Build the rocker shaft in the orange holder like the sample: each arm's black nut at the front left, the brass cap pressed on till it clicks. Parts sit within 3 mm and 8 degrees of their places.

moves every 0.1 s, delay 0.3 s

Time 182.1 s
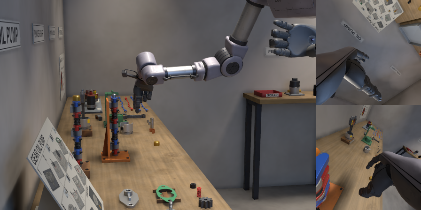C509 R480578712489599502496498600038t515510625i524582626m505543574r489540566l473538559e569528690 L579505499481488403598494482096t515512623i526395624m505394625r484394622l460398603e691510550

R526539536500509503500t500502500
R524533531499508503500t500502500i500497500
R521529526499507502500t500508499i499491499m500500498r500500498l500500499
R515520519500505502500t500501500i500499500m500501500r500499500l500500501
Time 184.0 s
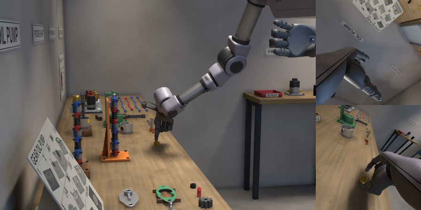C509 R500615741483598503521500598025t515519625i523574626m505543574r489540566l473538560e570527692 L579505499481488403598494482096t515512623i526395624m505394625r484394622l460398603e691510550

R500502500t500510500i499492500
Rt500511500i499490500
Rt500505500i499495500
Rt500500499i500499500
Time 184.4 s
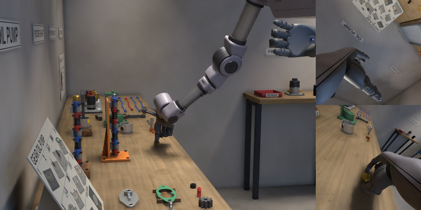C509 R500620741483598503521500598021t515521625i523572626m505543574r489540566l473538560e566527689 L579505499481488403598494482096t515512623i526395624m505394625r484394622l460398603e691510550

Rt501506498i500493498m500500499r500500499l500500499
Rt502513496i499487496m500500497r500500497l500500497
Rt502517495i499483494
Rm500500497r500500497l500500498
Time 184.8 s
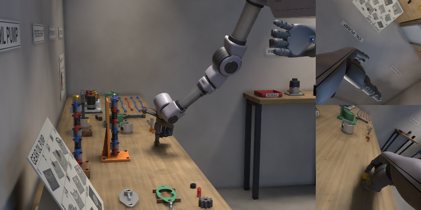C509 R500619741483598504521500598011t515528625i522566626m505543574r489540566l473538560e567527690 L579505499481488403598494482096t515512623i526395624m505394625r484394622l460398603e691510550

Rt503517495i499484494m500500497r500500497l500500498
Rm500500497l500500498
Rm500500497r500500497l500500498
R500498500
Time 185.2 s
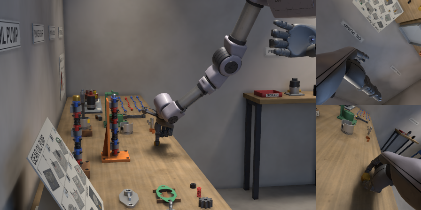C509 R500619741483598504521500598009t514530624i522564625m505544571r489540563l473538557e567527690 L579505499481488403598494482096t515512623i526395624m505394625r484394622l460398603e691510550

R500490501m500500497r500501497l500501498
R500479501
R498466499m500500497r500501498l500501498
R495456494499497500500
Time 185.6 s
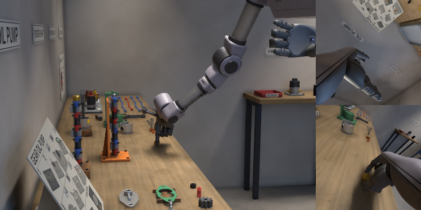C509 R500619741483598504521500598009t514530624i522563625m505544567r489540559l473538555e567527690 L579505499481488403598494482096t515512623i526395624m505394625r484394622l460398603e691510550

R487454483499487499500
R478455473499478498500m500501499r500501499l500501499
R474456466499474498500
R473455465499473499500
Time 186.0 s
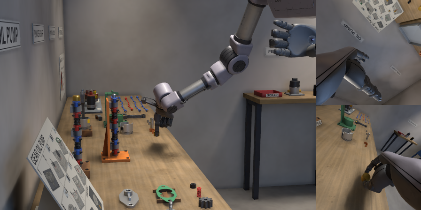C509 R499606740483598503520500598009t514530624i522563625m505544564r488541557l473539552e576526699 L579505499481488403598494482096t515512623i526395624m505394625r484394622l460398603e691510550

R474456465499473499500
R474457464499473499500
R473455463499472500500
R474456464499473501500
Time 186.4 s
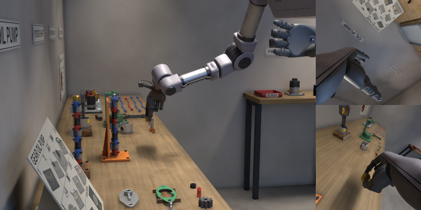C509 R488585725485599496481501598009t514530624i522563625m505545563r488542556l472540551e581522707 L579505499481488403598494482096t515512623i526395624m505394625r484394622l460398603e691510550

R474456464499472501500
R474458463499473501500
R476464467499476502500
R478471471499479502500
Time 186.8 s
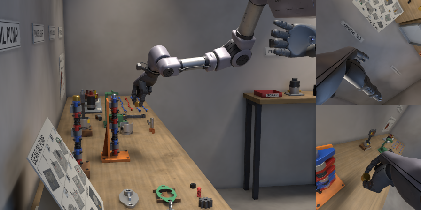C509 R477566709488599490444502583009t514530624i522563625m505545563r488542556l472540551e578518710 L579505499481488403598494482096t515512623i526395624m505394625r484394622l460398603e691510550

R483480479499484502500
R489488486499490501500
R495494493499495501500t505517495r500501500l500500499
R498498498
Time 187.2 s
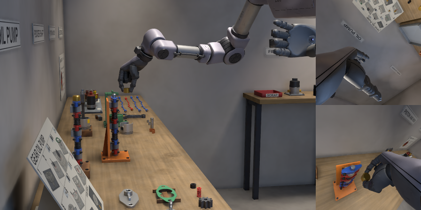C509 R468552696490599486419501559009t514530624i522563625m505545563r488542556l472540551e571517709 L579505499481488403598494482096t515512623i526395624m505394625r484394622l460398603e691510550

hold
hold
hold
hold
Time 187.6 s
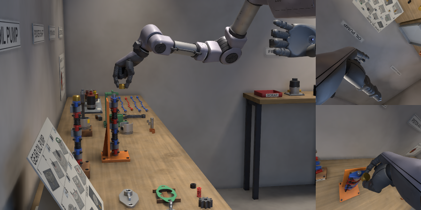C509 R466550693490598484416500554010t515529624i522563625m505545563r488543556l472540551e570517709 L579505499481488403598494482096t515512623i526395624m505394625r484394622l460398603e691510550

hold
R492502498501499499500
R485505497
R482505495501500499500
R485505496
